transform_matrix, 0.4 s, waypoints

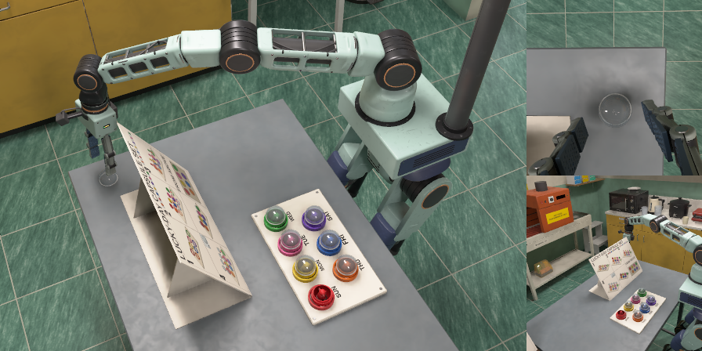R 707 -261 883, 12 4 -99, 26 -97 -1, 68. Base. Camera 786 894 2160, -27 -57 -78, -90 43 0
matrix: 0.959 0.257 0.117 0.707 0.254 -0.966 0.038 -0.261 0.123 -0.006 -0.992 0.883; gripper: 0.068
base: 0.000 0.000 0.000

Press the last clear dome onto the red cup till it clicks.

matrix: 0.958 0.258 0.123 0.706 0.256 -0.966 0.038 -0.261 0.129 -0.005 -0.992 0.859
